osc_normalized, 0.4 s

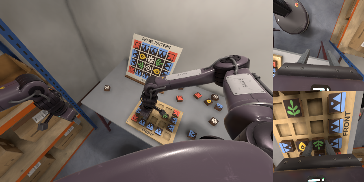R 393 -170 833, 0 0 -100, -68 73 0, 42. L 435 243 943, 0 0 -100, 59 80 0, 60. Base. Camera 127 -20 1516, 56 -17 -81, -28 -96 0

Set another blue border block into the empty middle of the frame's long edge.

[-0.001, 0.000, 0.033, -0.003, 0.008, 0.001, 0.02, -0.002, -0.001, 0.001, 0.000, 0.000, 0.000, -0.09, 0.000, 0.000, 0.000]
